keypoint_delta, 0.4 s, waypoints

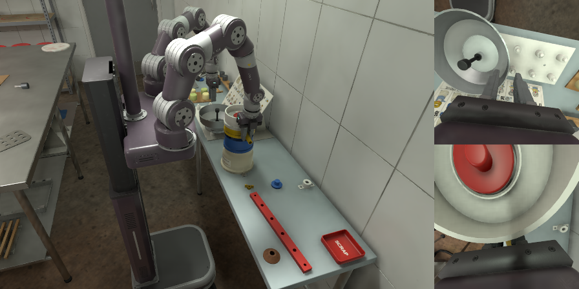R 134 672 995, -5 99 13, 96 1 29, 19. L -18 720 1459, 3 100 -8, -29 8 95, 32. Base. Camera 1688, 1 58 81, 100 -1 0

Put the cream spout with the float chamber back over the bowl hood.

R501500498518500507481500495 L500500499 B500500500
